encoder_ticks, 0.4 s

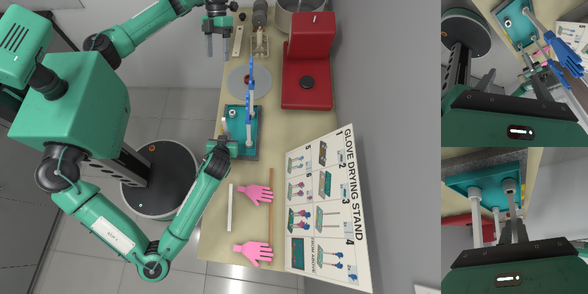R joints 53 36 -55 108 -90 60 149, 554 -7 931, 4 81 -58, -100 6 0, 12. L joints 83 51 -52 104 -64 96 105, 533 203 1144, -6 -55 -83, 72 -60 35, 81. Torso joints 577. Base. Camera 662 -399 1739, -15 39 -91, 99 7 -13
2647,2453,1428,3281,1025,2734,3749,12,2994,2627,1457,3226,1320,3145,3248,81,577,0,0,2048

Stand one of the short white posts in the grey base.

2638,2456,1426,3279,1023,2728,3739,0,2994,2627,1457,3226,1320,3145,3248,81,577,0,0,2048
